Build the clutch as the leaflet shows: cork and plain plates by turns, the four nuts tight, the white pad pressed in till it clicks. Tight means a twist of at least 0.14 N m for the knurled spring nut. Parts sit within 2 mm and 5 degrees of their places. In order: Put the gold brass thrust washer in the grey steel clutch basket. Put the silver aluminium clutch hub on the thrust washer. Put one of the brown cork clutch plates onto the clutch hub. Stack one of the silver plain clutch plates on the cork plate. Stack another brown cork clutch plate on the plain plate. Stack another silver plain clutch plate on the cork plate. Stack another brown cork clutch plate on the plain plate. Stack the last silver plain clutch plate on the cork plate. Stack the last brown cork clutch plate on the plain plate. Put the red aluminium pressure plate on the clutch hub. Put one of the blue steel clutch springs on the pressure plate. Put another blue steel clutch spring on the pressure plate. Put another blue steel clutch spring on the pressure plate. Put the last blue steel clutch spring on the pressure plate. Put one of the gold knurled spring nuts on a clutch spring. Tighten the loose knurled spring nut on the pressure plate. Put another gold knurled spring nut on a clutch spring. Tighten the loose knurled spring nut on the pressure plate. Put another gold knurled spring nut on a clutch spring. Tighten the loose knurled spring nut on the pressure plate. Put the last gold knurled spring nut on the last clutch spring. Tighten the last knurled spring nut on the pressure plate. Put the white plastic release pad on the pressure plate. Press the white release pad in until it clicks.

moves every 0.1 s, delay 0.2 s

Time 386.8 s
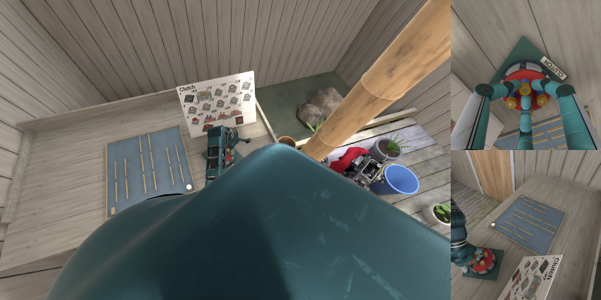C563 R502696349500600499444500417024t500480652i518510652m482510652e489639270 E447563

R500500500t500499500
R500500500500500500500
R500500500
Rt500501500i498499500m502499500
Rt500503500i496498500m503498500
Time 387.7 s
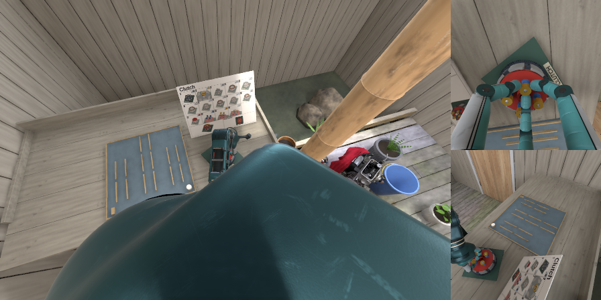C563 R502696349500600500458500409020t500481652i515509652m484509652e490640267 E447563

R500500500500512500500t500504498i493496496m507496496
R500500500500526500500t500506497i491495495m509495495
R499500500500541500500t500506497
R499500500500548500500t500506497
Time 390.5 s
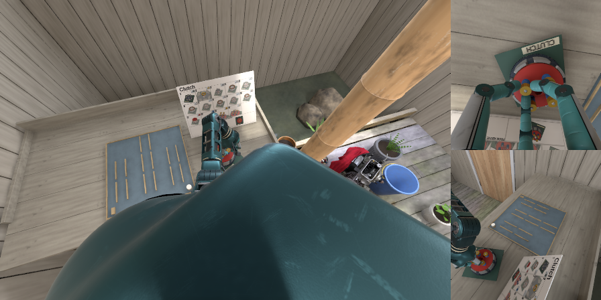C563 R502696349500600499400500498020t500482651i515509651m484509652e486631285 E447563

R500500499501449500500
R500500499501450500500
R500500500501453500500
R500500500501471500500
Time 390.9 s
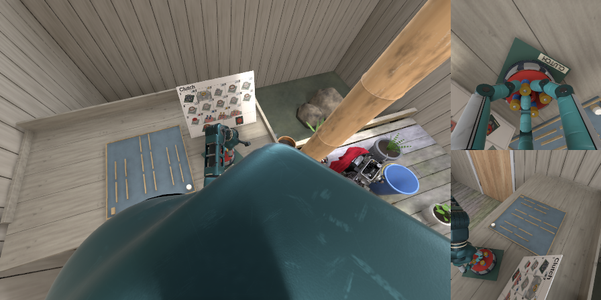C563 R502696349500600499429500429020t500481651i515509651m484509651e488638272 E447563

R500500500500490500500
hold
R500501500500500500500
Rt500501499
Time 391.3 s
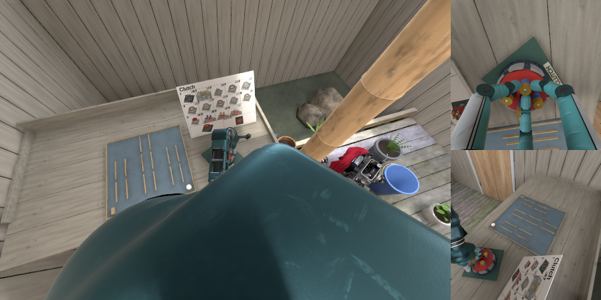C563 R502696349500600500458500409020t500481651i515509651m484509651e490640267 E447563

hold
Rt500498501i500500501m500500501
Rt500497501i498499501m502499501
Rt500497501m502499501
R500500500500501500500t500499500i499500500m499500500
R500500500500503500500t500504499i496498498m503498498
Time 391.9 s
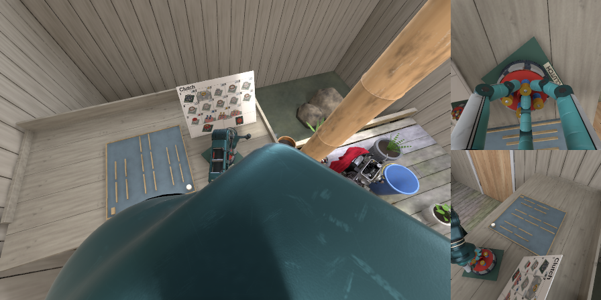C563 R502696349500600500458500409021t500479652i515509652m484509652e490640267 E447563

R500500500500506500500t500507498i492495496m507496496
R500499500500511500500t500508497i490494494m510494495
R500499500500526500500i491495495
R500499500500541500500
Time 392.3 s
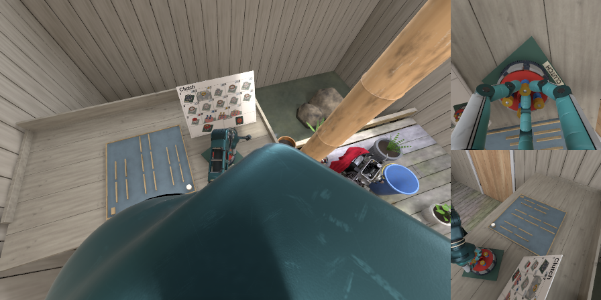C563 R502696349500600500452500412017t500482651i513508652m485508651e489639267 E447563

R500499501500548500500
R500499501500549500500
R500499501500549500500
R500499500500549500500
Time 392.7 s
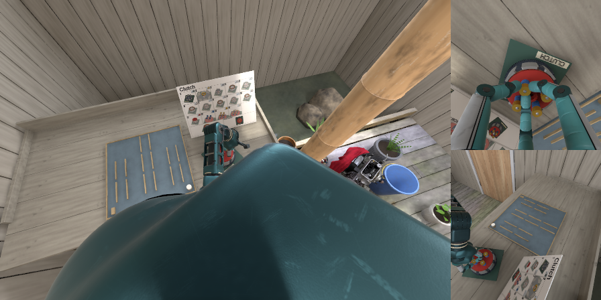C563 R502696349500600500411500455016t500482651i513507651m486508651e488637273 E447563

R500499500500549500500
R501499500499549500500
R501499500499549501500
R501499500500549501500
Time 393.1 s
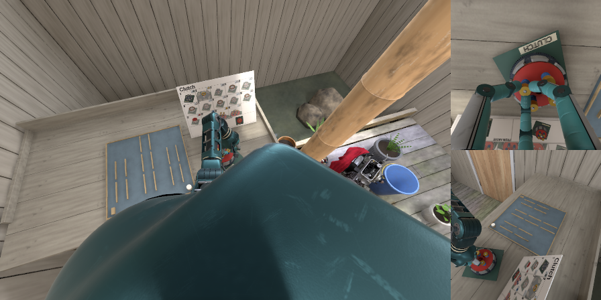C563 R502696349500600501403500526016t500483651i513507651m486508651e486630286 E447563

R501499500500549500500
R501499499499546500500
R501499499499529501500
R501499499500511501500
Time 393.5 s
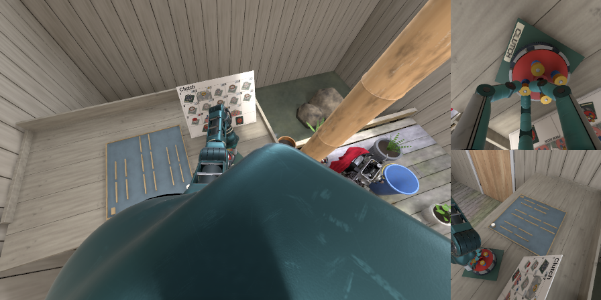C563 R502696349501600501445500584016t500483651i513508651m486508651e489620299 E447563

R501499499500502501500
hold
hold
R500499499500500500500
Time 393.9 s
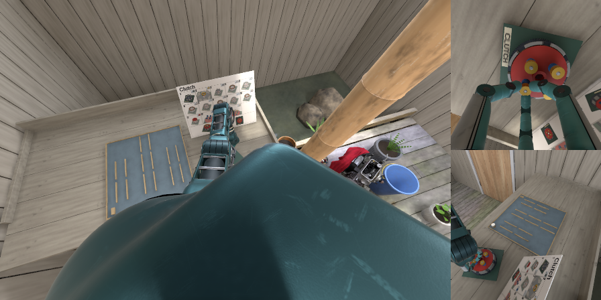C563 R502696349501600500461500592016t500483651i513508651m486508651e491615303 E447563

hold
hold
R501500499
Rt500504498i492496496m508496496
R501499499500499501500t500502499i497498498m503498498
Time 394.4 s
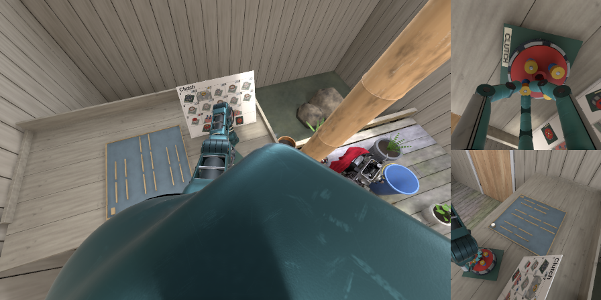C563 R502696349501600500461501592016t500483651i513508651m486508651e491615303 E447563

R501499499501496501500t500499500i501500500m499500500
R501500499501481501500
R500500500500462501500t500499500i500500499m499501500
R499500500500451500500t500499500i499500499
